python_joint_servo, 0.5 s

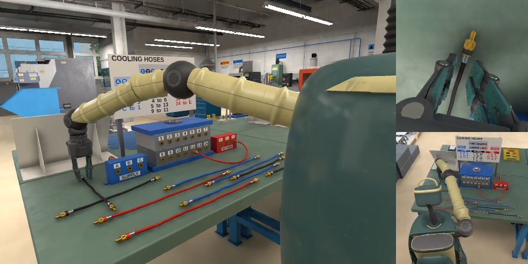R joints 111 -11 10 42 -7 -68 31, 1013 -2 30, 3 -1 -100, -26 -97 0, 26. Torso joints 549. Base. Camera 73 458 391, 59 -78 -21, -80 -59 -3
arm.servo_j([1.939, -0.185, 0.175, 0.726, -0.125, -1.180, 0.541])
arm.gripper.move(0.026)
torso.move(0.549)
base.move(0.000, 0.000, 0.000)

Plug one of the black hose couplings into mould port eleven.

arm.servo_j([1.926, -0.188, 0.170, 0.724, -0.123, -1.169, 0.550])
arm.gripper.move(0.000)
